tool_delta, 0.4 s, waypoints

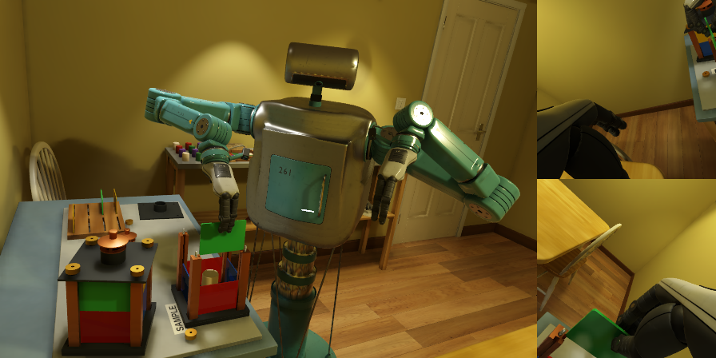R -57 354 774, 3 100 -8, 33 -9 -94, 0, tips 15 39 124, 23 51 125, 6 53 125. L 288 284 800, 0 100 0, 42 0 91, 96, tips 15 12 123, 21 -106 124, 4 -106 125. Base. Camera 1384, 3 29 96, 99 -11 0

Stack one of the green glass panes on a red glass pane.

R500499512500500500501t503518493i497489495m499493496 L500500500 B500500500
